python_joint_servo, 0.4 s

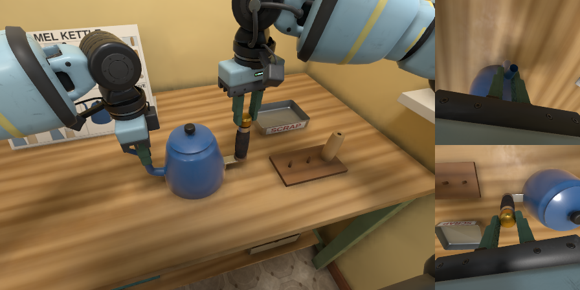R joints 135 34 -89 92 -79 98 -133, 544 -168 967, 0 0 -100, -20 98 0, 29. L joints 129 18 -91 86 96 -92 -19, 545 57 900, -1 0 -100, 100 6 -1, 14. Torso joints 329. Camera 218 -21 1232, 68 -18 -71, -25 -97 0
right.servo_j([2.360, 0.592, -1.553, 1.606, -1.375, 1.707, -2.317])
right.gripper.move(0.029)
left.servo_j([2.247, 0.321, -1.590, 1.495, 1.681, -1.599, -0.333])
left.gripper.move(0.014)
torso.move(0.329)

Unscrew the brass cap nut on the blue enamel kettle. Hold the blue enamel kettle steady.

right.servo_j([2.329, 0.591, -1.509, 1.604, -1.396, 1.732, -2.803])
right.gripper.move(0.041)
left.servo_j([2.248, 0.321, -1.590, 1.495, 1.680, -1.600, -0.333])
left.gripper.move(0.009)
